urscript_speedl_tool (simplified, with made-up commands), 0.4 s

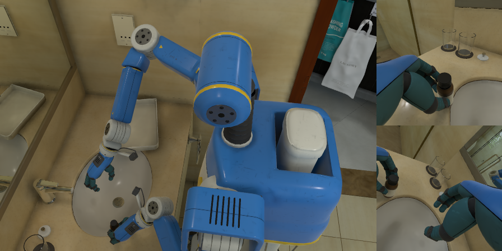R -307 1104 636, 0 100 0, -78 0 -63, 44, tips 15 17 125, 24 76 126, 6 76 126. L -261 1202 503, -50 79 36, 55 -3 83, 21, tips 11 -26 124, 24 -63 126, 3 -62 126. Base. Camera 1274, 0 78 63, 100 0 0

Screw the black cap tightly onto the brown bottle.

right: speedl(in_tool([0.022, 0.008, 0.008, 0.00, 0.00, -0.68]), a=5)
right: rq_move(138)
right: set_thumb([0.000, 0.000, 0.000])
right: set_index([0.000, 0.000, 0.000])
right: set_middle([0.000, 0.000, 0.000])
left: speedl(in_tool([-0.044, -0.036, -0.004, 0.04, -0.20, -0.03]), a=5)
left: rq_move(239)
left: set_thumb([-0.001, 0.003, 0.003])
left: set_index([-0.002, -0.002, 0.003])
left: set_middle([0.000, 0.000, 0.000])
set_base([0.000, 0.000, 0.000])
